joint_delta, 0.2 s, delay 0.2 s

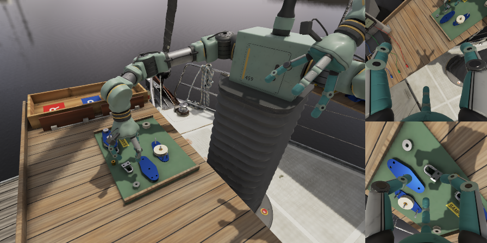R joints 74 35 -74 77 -131 105 -84, 585 -214 934, 1 16 -99, 0 -99 -16, 67, tips 0 -42 147, 36 21 147, -36 20 146. L joints 104 52 -46 141 -118 125 -63, 358 182 1256, 52 -28 -81, -39 -92 7, 142, tips 0 82 147, 71 -41 147, -71 -41 147. Torso joints 416. Base. Camera 870 279 1465, -62 -54 -57, -68 73 5

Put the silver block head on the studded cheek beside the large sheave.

R476473516413509458492501t500500500i501501500m500500500 L500500501501501500501500 B500500500
